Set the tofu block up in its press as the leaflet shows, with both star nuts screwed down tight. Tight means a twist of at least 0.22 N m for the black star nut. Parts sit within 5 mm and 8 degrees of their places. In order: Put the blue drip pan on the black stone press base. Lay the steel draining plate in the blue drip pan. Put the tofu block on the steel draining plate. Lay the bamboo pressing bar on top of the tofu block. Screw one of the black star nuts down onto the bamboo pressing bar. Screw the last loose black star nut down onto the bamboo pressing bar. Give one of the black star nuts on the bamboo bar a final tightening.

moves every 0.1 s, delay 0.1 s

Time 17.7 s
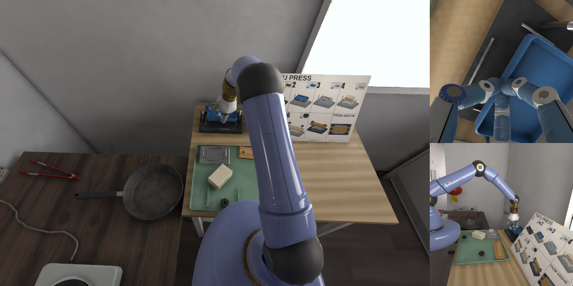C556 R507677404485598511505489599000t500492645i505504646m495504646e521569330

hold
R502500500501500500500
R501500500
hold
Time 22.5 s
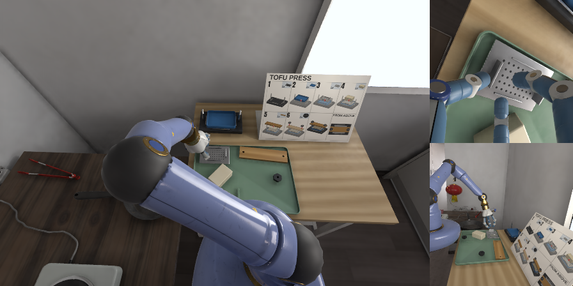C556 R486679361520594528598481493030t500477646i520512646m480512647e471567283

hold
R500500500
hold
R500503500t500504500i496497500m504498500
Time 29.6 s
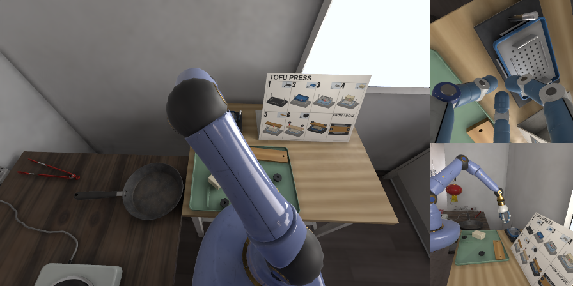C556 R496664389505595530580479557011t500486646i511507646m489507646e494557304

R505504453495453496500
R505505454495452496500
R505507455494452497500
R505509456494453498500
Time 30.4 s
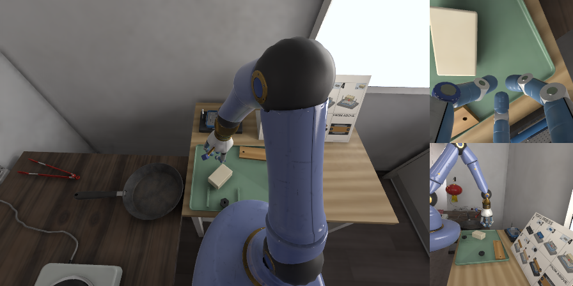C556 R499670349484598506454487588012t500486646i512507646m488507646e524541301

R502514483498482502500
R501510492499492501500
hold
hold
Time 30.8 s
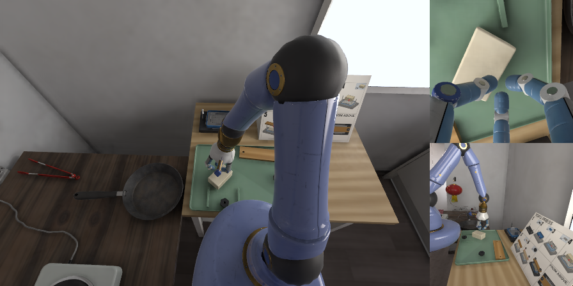C556 R500676340481598498428487568012t500486646i512507646m488507646e529543305

hold
Rt500492500i506503500m494503500
Rt500482500i510506499m490506499
R500500500t500473505i511506500m489506500
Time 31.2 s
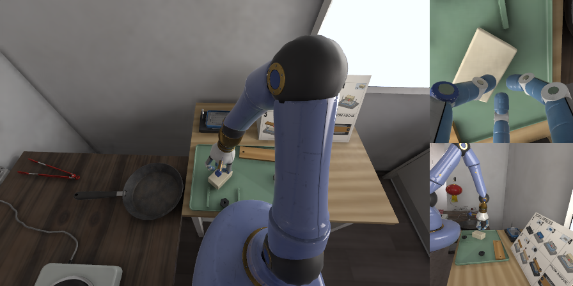C556 R500676340480598497428488568019t500482646i515508646m485509646e529543306

Rt500470503i512507500m488507500
Rt500470500i514508501m486508501
Rt500476497
Rt500485497
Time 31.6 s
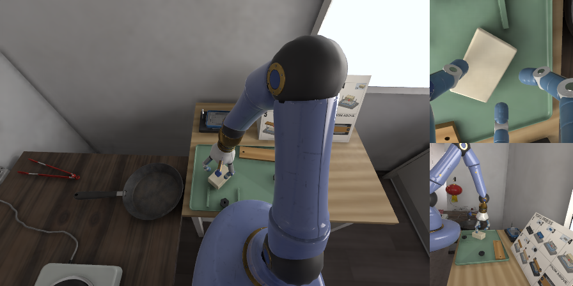C556 R500676340480598497428488568066t500445649i530517646m471517647e529543306

hold
hold
hold
R500501500t500498500
R500503499499500500500
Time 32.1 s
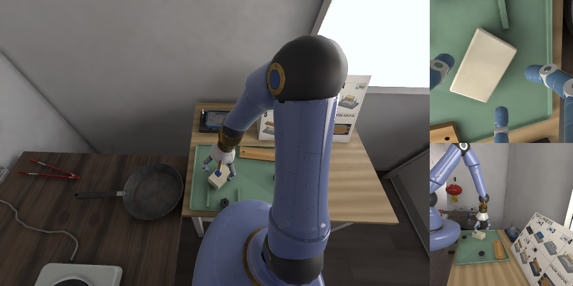C556 R500676340480598497428488568080t500434647i534519647m466520647e529543306

R500505498t500498500
R500506498
R500506499
R500505500
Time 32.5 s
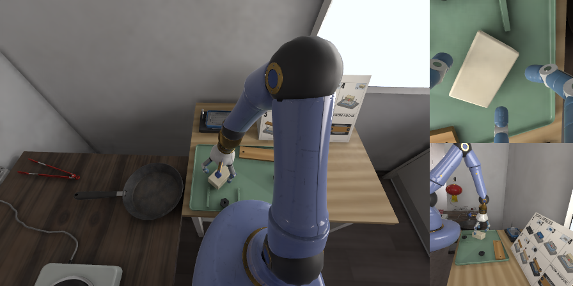C556 R500678339480598496428488568081t500433647i534519647m466520647e529544307

R500505500
R500505500
R500505500
R500505500
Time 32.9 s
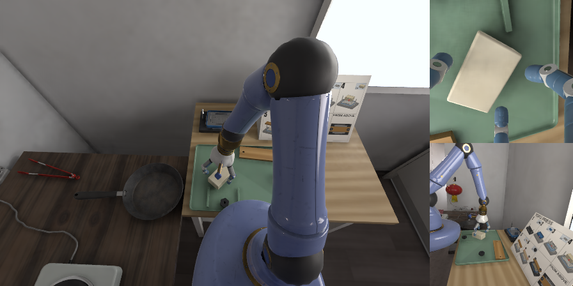C556 R500681339480598496428488568081t500433647i534519647m466520647e529546309

R501506500
R501506500
R500505500
R500505500
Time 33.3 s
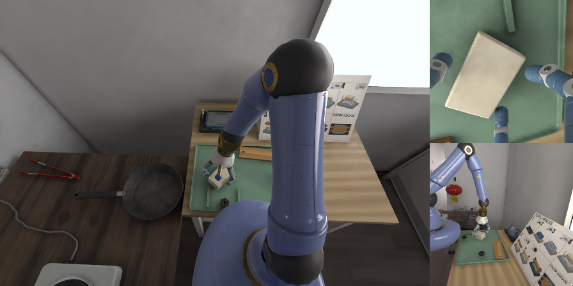C556 R500683339480598496428488568081t500433647i534519647m466520647e529548312

R500505500
hold
hold
Rt500503500i499499500m501499500
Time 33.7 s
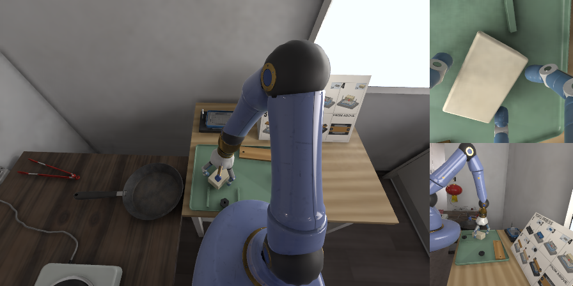C556 R500685339480598496428488568081t500433647i534519647m466520647e529549313

Rt500512501i497498501m503498501
Rt500512501
Rt500510500i497499501m503498501
Rt500507499i496498500m504498500
R500500500t500508499i496498500m504497500
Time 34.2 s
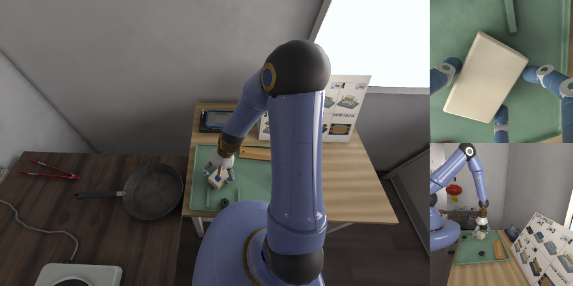C556 R500685339480598496428488568069t500444647i531518648m469518648e529549313

Rt500509499i496497500m505497500
Rt500511499i496497500
Rt500512499m504497500
Ri496496500m504495499
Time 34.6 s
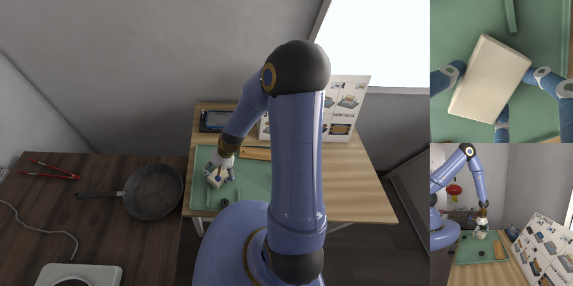C556 R500685339480598496428488568062t500449646i528518648m472518648e529549313

Ri497495500
hold
Rt500509500
R500498501500501500500
R501490508500503500500
R501481517500506500500e493491488
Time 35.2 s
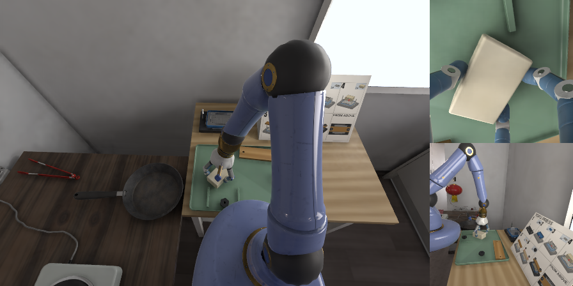C556 R500684339480598497429488569061t500450647i528518649m472518649e529549313

R503478530500510499500e491494491
R503479543500514499500e492500498
R505481551500517499500
R505483553500519499500
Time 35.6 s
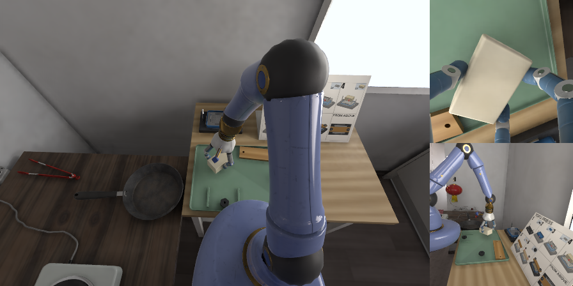C556 R501675355481598500442489581061t500450647i528518649m472518649e526547310

R504485554500519499500
R504486555501519500500
R505489555501519500500
R505492556501519500500
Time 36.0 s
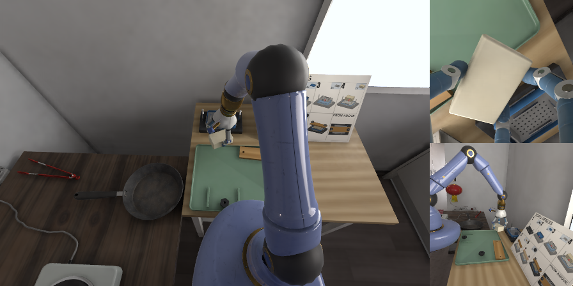C556 R504668382482598505471490595061t500450647i528518649m472518649e522554318

R504495554502518501500
R505497553502517501500
R505499548502516501500
R503501541502514501500
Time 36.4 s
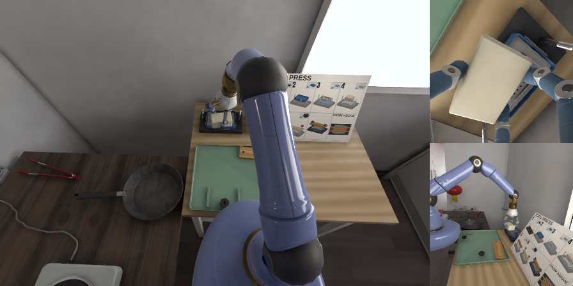C556 R506667405484598510497489599061t500450647i528518649m472518649e520566328

R502505528501509501500
R502509515501505501500
R501507506
hold
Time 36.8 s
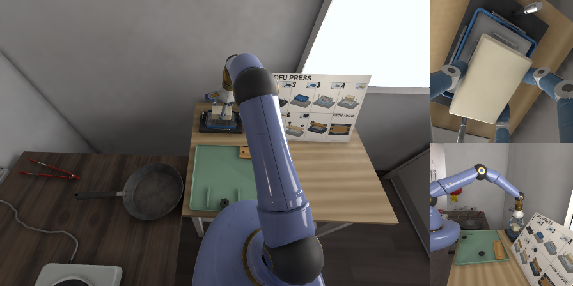C556 R506670413484598512506489599061t500450647i528518649m472518649e520574332

R500499500501500500500
hold
hold
R501499501
hold
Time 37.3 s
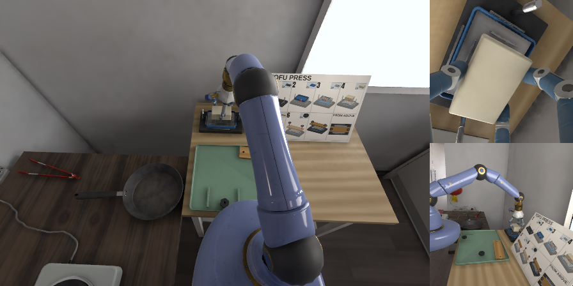C556 R506670413484598513506488599061t500450647i528518649m472518649e520573332

R501502501
R500504500
R500504500
R500504500
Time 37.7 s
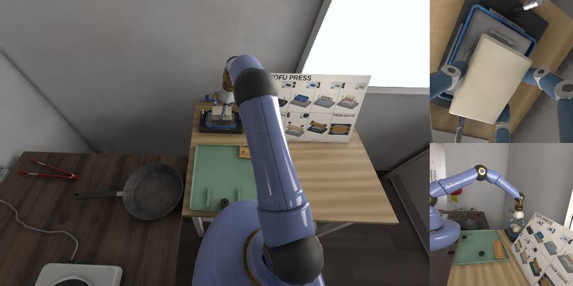C556 R507671414484598513506488599061t500450647i528518649m472518649e520574333

R500505500
R500505499
R500505499
R500505500
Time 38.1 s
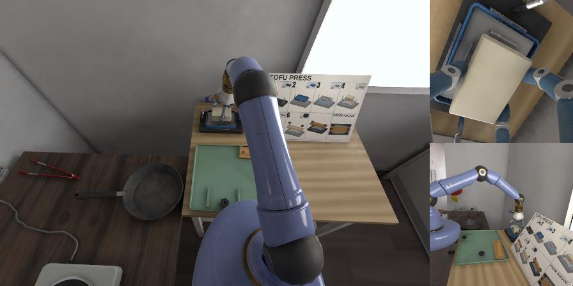C556 R507674414484598513506488599061t500450647i528518649m472518649e520576333

R500505500
R500504500
R500503500
hold
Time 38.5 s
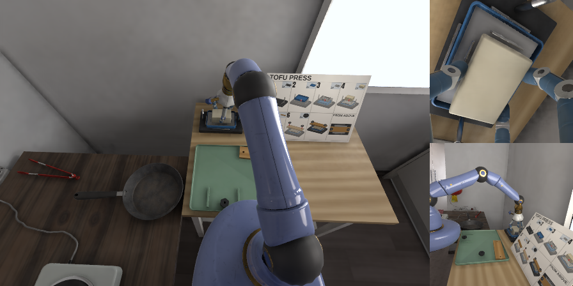C556 R507676414484598513506488599061t500450647i528518649m472518649e520577334

R500500499
hold
hold
R500500500t500499499i498497499m502496499
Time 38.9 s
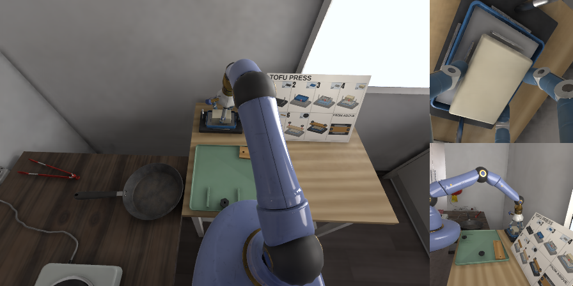C556 R507677414484598513506488599062t500450647i528518649m472518649e520577334

Rt500499500i500499500m501499500
Ri501500500m499500500
Rt500500501i502501500m498501500
Rt500499500i502502500m497502500
Rt500498500i503502500m497502500
Rt500494500i507503499m493504499
Rt500489500i514507498m485507498
Rt500485499i520510497m481509498
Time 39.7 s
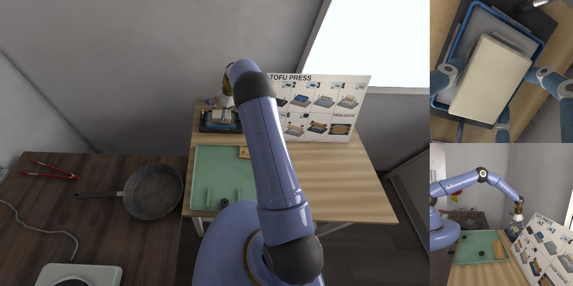C556 R507677414484598513506488599071t500445647i532520649m469521649e520577334

Rt500483499i520510498m481509499
Rt500490500i513506499
Rt500498500
Rt500503500
